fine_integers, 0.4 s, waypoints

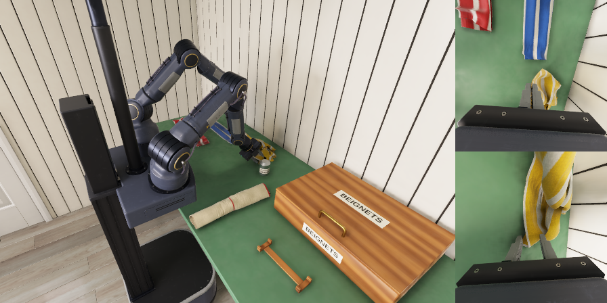R 586 -45 32, 62 0 -79, 79 0 62, 35. L 566 158 167, 17 0 -99, 99 0 17, 2. Base. Camera -136 -897 794, 44 71 -55, 85 -53 -1
58584,-4489,3159,18389,18350,6357,3540,56590,15844,16702,21361,21304,1842,177,0,0,0

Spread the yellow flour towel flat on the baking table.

60042,-4450,3134,18391,18354,6358,3540,56587,15835,16706,21355,21314,1845,227,2,14,0
